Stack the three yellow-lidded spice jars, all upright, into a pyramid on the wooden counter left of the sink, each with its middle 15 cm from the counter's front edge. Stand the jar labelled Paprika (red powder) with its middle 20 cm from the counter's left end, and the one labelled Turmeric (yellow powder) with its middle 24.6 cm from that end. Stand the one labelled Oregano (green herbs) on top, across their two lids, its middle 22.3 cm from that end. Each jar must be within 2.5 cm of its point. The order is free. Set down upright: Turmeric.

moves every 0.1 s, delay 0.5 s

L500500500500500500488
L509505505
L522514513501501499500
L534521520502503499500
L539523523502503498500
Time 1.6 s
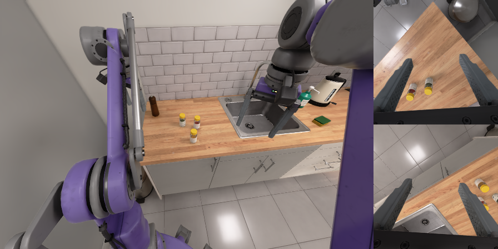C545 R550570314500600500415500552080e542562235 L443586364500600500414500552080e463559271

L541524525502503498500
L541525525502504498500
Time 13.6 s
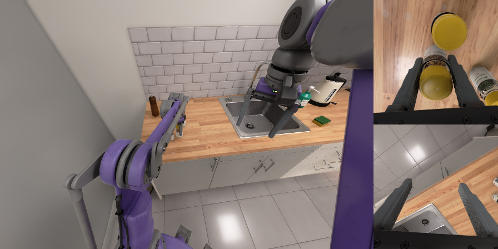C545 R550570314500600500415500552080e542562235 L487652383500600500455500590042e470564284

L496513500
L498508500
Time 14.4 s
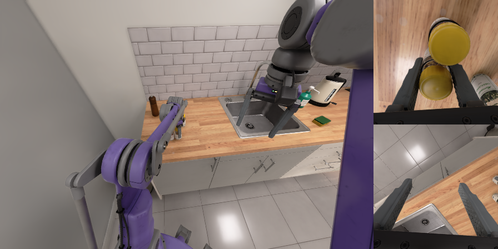C545 R550570314500600500415500552080e542562235 L485657383500600500455500590042e470564285

hold
hold
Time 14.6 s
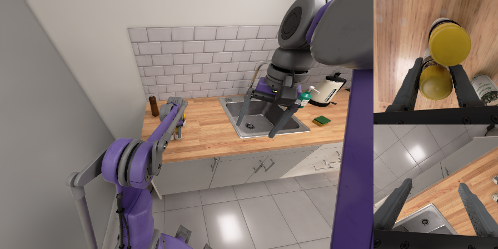C545 R550570314500600500415500552080e542562235 L485657383500600500455500590042e470564285

hold
L500491500500500499500
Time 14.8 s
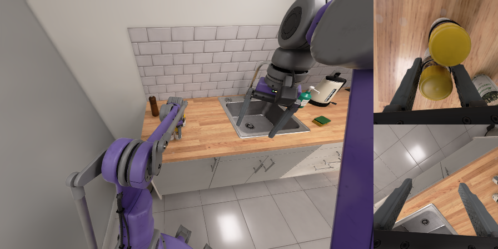C545 R550570314500600500415500552080e542562235 L485657383500600500455500590060e470564285

L501476501500500498500
L505464503501500497500
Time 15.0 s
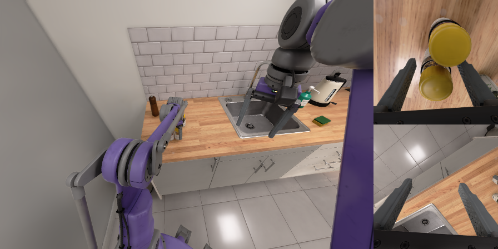C545 R550570314500600500415500552080e542562235 L485657383500600500455500590068e470564285

L510458506502500497500
L518464513502500496500
L528476521502500496500
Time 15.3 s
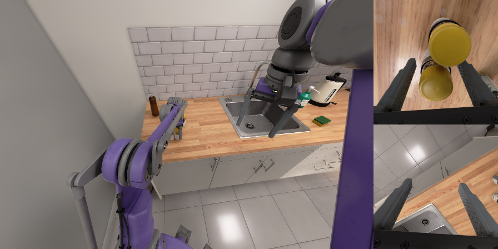C545 R550570314500600500415500552080e542562235 L485657383500600500455500590068e470564285

L530485529502500496500
L523487536502500496500
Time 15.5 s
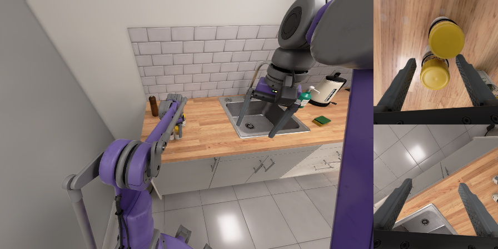C545 R550570314500600500415500552080e542562235 L485651384502600501455500590068e469564284

L507488540502500496500
L489490540502500495500
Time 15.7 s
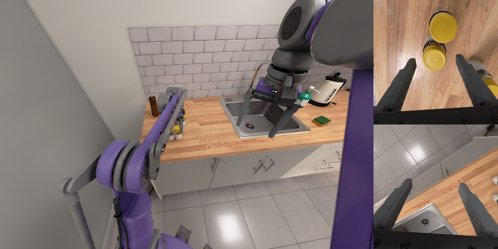C545 R550570314500600500415500552080e542562236 L488642385504600502455500590068e469563282

L480495535502500496500
L480504528502500497500
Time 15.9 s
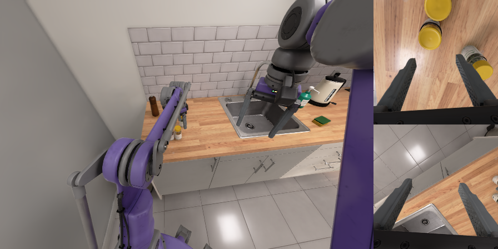C545 R550570314500600500415500552080e542562235 L496637392508600504455500590068e471566288

L487507518502500498500
L495505508
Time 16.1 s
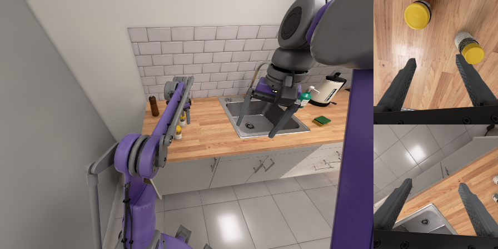C545 R550570314500600500415500552080e542562235 L498634400510599505455500590068e472570295

hold
hold
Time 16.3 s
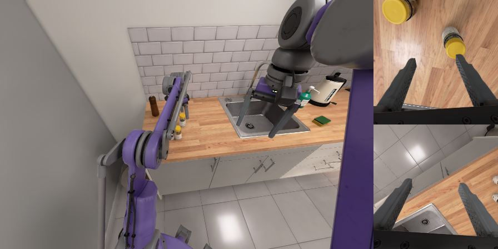C545 R550570314500600500415500552080e542562235 L494633408514599506455501590068e471574302

hold
L502517500
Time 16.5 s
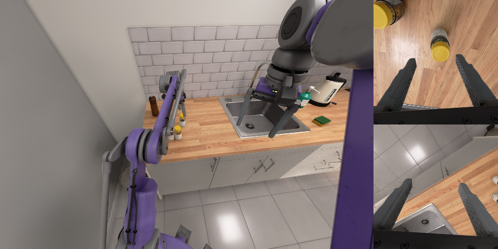C545 R550570314500600500415500552080e542562235 L491634412515599507456501590068e470577305

L503534501
L504543502
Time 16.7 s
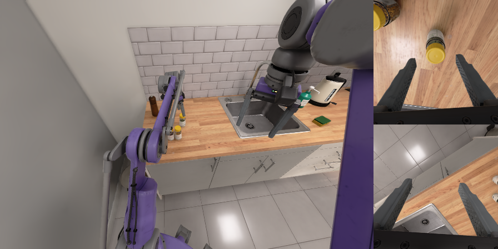C545 R550570314500600500415500552080e542562235 L491635413516599507456500590068e470577305

L504542502
L503534501
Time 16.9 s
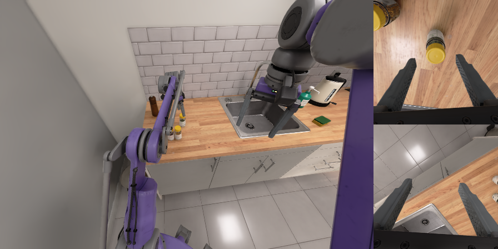C545 R550570314500600500415500552080e542562235 L491635413515599507455500590068e470577305

L502523501
L501511500
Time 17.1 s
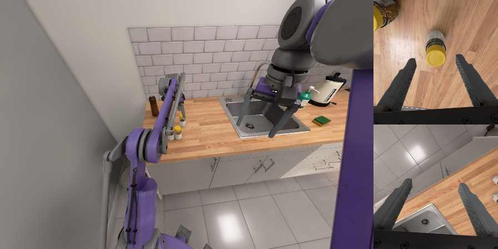C545 R550570314500600500415500552080e542562235 L491642413515599508455500590068e470577305

hold
L500500500
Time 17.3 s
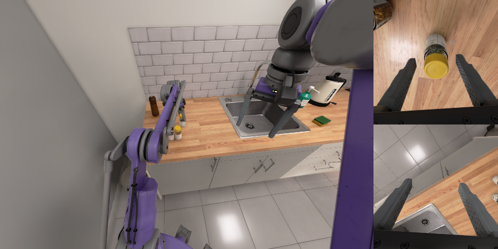C545 R550570314500600500415500552080e542562235 L492649414515599508456500590068e470577305

hold
L500500500500500499460
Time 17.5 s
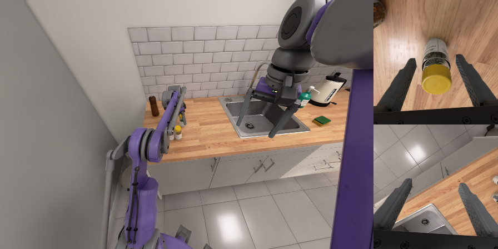C545 R550570314500600500415500552080e542562235 L493655414515599508455500590068e471578306

L500499500500500499460
L500499500500500500460
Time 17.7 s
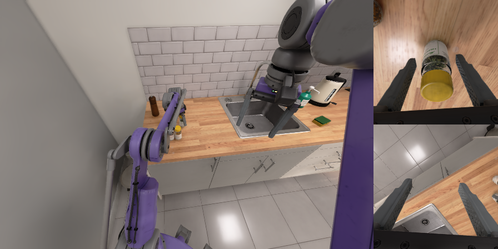C545 R550570314500600500415500552080e542562235 L493657414515599508455500590068e471579307

L500500500500500500460
L500500500500500500460
L500500500500500500490
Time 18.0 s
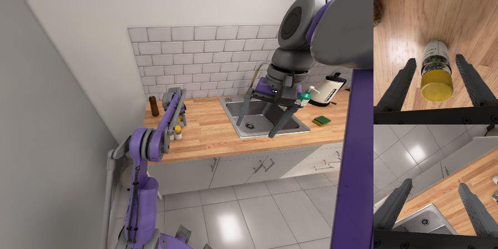C545 R550570314500600500415500552080e542562235 L493657414516598507456500590068e471579307

L500498500500500500490
L500488500500500500490
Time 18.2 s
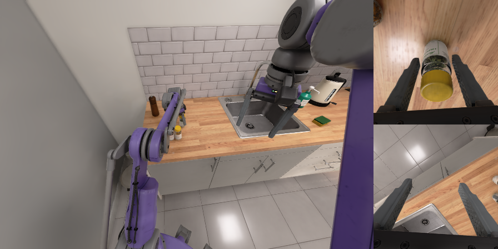C545 R550570314500600500415500552080e542562235 L493657414516598508455500590048e471578307

L499475499
L498463495
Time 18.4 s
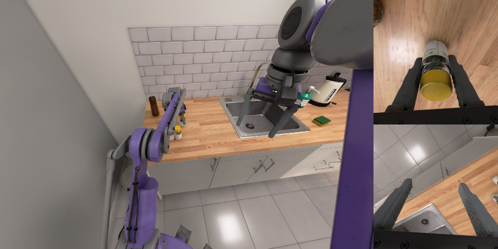C545 R550570314500600500415500552080e542562235 L493657414516598508455500590042e471578307

L497455492
L494453486
L491457480
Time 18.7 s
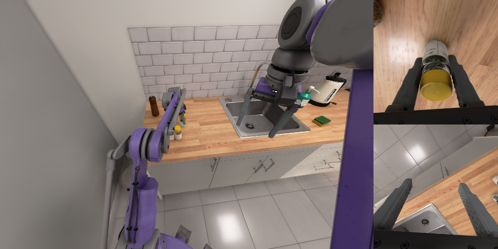C545 R550570314500600500415500552080e542562235 L493655414516598507456500590042e471578307

L488465471
L486473464
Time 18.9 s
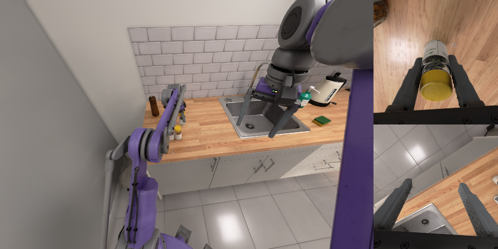C545 R550570314500600500415500552080e542562235 L492647413516598507456501590042e470577305

L484481459
L484489457
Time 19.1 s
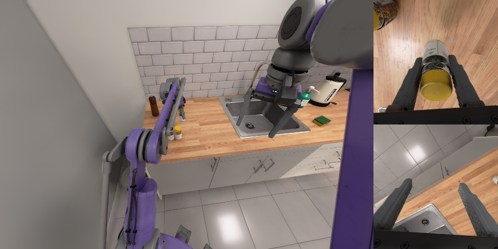C545 R550570314500600500415500552080e542562235 L492640411516598507455500590042e470576304

L485498462
L488504470
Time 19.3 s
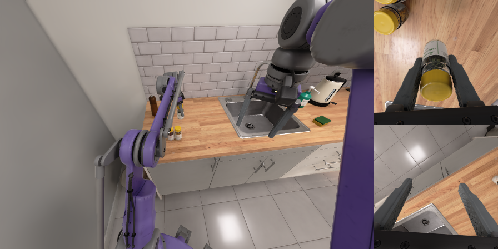C545 R550570314500600500415500552080e542562235 L489630405516598508455500590042e469570296

L493504483
hold
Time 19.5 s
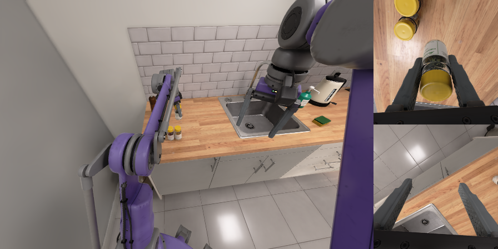C545 R550570314500600500415500552080e542562235 L486626398516598508455500590042e468568292

hold
hold
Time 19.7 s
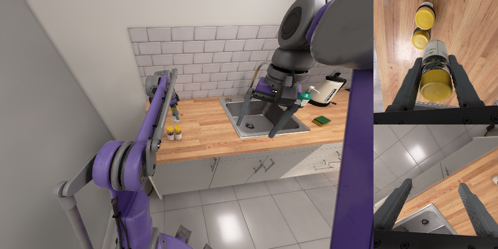C545 R550570314500600500415500552080e542562235 L483624389516598508455500590042e467563283

L500508500
L500516499
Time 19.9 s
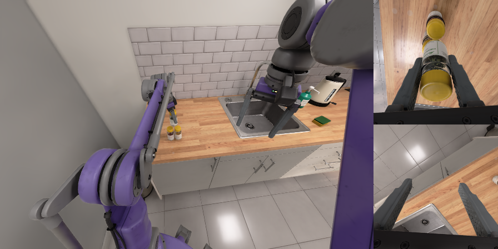C545 R550570314500600500415500552080e542562236 L481626384516598508455500590042e466561276

L500515500
L500508500
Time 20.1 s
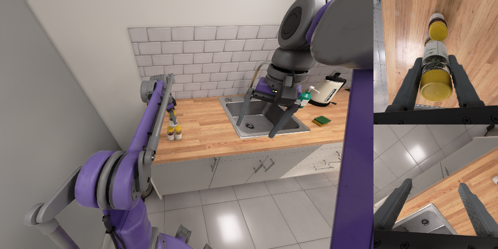C545 R550570314500600500415500552080e542562235 L480626383516598508455500590042e466560274

L500503500
hold
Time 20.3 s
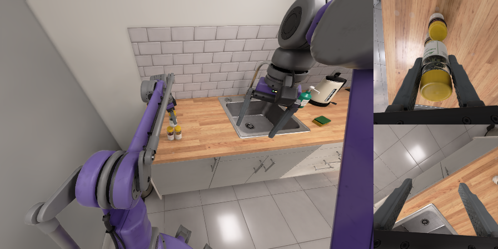C545 R550570314500600500415500552080e542562235 L480627383516598507455500590042e466560275

hold
hold
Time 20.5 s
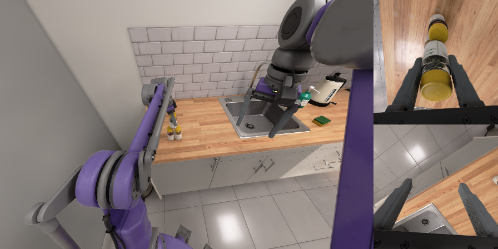C545 R550570314500600500415500552080e542562235 L480631383516598508455500590042e466560275

L500502500500500500526
hold
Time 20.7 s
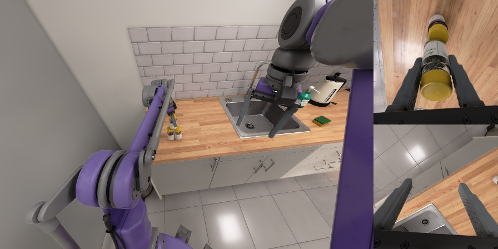C545 R550570314500600500415500552080e542562235 L480631383516598508455500590042e466560275

hold
hold
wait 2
